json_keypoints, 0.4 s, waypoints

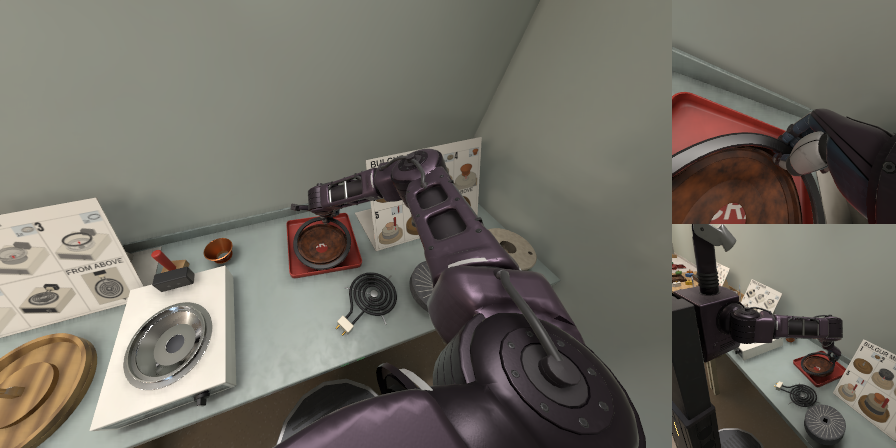R 591 -256 60, -4 3 -100, 76 -64 -5, 0, tips 13 36 103, 20 47 105, 5 43 104, -8 33 51, -18 33 46. Base. Head -29 49. Camera 120 -40 636, 58 -31 -75, -48 -88 0
{"arm": {"points": [594.9, -260.4, 179.4, 583.0, -249.8, 60.0, 598.3, -262.6, 59.0], "thumb": [12.5, 35.8, 103.3], "index": [19.6, 46.6, 105.2], "middle": [5.2, 43.2, 103.8], "ring": [-8.2, 33.3, 50.7], "little": [-17.7, 32.8, 45.8]}, "base": [0.0, 0.0, 0.000], "head": [-0.500, 0.851]}

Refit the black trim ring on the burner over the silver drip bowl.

{"arm": {"points": [598.9, -259.8, 197.9, 576.7, -240.7, 81.1, 591.8, -253.4, 77.9], "thumb": [12.5, 44.8, 100.3], "index": [18.2, 39.6, 102.8], "middle": [4.6, 41.0, 102.7], "ring": [-8.2, 34.3, 48.4], "little": [-17.8, 33.8, 43.5]}, "head": [-0.499, 0.851]}
